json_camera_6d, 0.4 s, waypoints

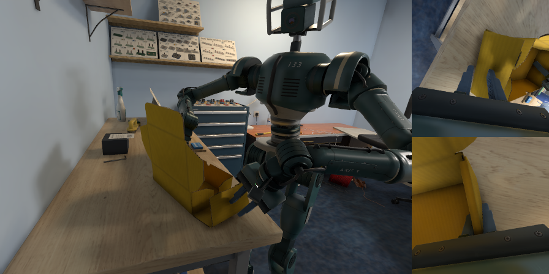R -144 132 791, -37 93 1, -64 -26 73, 10. L 87 185 538, -46 69 56, -52 -72 46, 27. Base. Camera 1267, 5 -95 -29
{"right": {"position": [-0.144, 0.132, 0.791], "rotation": [-0.677, -0.266, -0.687, -0.635, -0.261, 0.727], "gripper": 0.010}, "left": {"position": [0.087, 0.185, 0.538], "rotation": [-0.723, 0.079, -0.686, -0.515, -0.723, 0.460], "gripper": 0.027}, "base": [0.000, 0.000, 0.000]}

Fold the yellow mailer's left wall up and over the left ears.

{"right": {"position": [-0.145, 0.142, 0.793], "rotation": [-0.672, -0.279, -0.685, -0.633, -0.262, 0.728], "gripper": 0.009}, "left": {"position": [0.060, 0.142, 0.561], "rotation": [-0.731, 0.070, -0.679, -0.532, -0.681, 0.503], "gripper": 0.056}, "base": [0.000, 0.000, 0.000]}
